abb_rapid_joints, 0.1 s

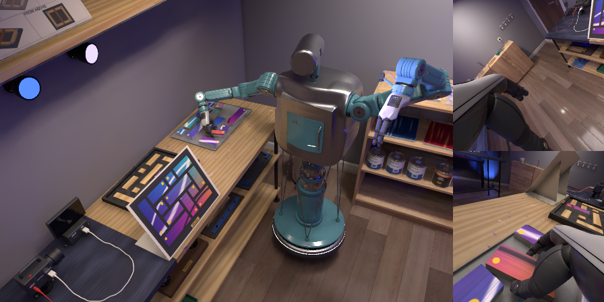R joints -33 46 55 78 101 -95 -57, 191 -554 23, -17 42 -89, 93 37 0, 31, tips 15 15 124, 15 78 126, 6 43 74. L joints 18 123 26 93 119 -85 16, 386 416 510, 0 0 -100, -100 0 0, 96, tips 15 12 123, 21 -106 124, 4 -106 125. Torso joints 313. Base. Camera 1445 651 1271, -58 -52 -63, -61 79 -9
T_ROB_R: MoveAbsJ [-32.6,45.8,55.2,77.8,101.4,-94.6,-56.6], vmax, fine, tool0;
T_ROB_R: g_MoveTo 30.6;
T_ROB_R: Set_thumb [15.2,15.1,124.4];
T_ROB_R: Set_index [15.3,78.1,125.7];
T_ROB_R: Set_middle [6.0,43.3,74.2];
T_ROB_L: MoveAbsJ [17.9,123.2,26.0,93.0,119.3,-84.7,16.5], vmax, fine, tool0;
T_ROB_L: g_MoveTo 96.0;
T_ROB_L: Set_thumb [15.2,12.0,123.1];
T_ROB_L: Set_index [21.2,-105.6,124.2];
T_ROB_L: Set_middle [4.1,-106.2,125.3];
Set_torso [313.0];
Set_base [0.0,0.0,0.0];

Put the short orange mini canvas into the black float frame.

T_ROB_R: MoveAbsJ [-33.1,45.9,56.0,78.6,101.6,-94.9,-55.8], vmax, fine, tool0;
T_ROB_R: g_MoveTo 15.4;
T_ROB_R: Set_thumb [15.7,19.6,123.9];
T_ROB_R: Set_index [15.8,73.2,125.2];
T_ROB_R: Set_middle [6.0,43.3,73.8];
Set_base [-0.2,-0.1,0.0];
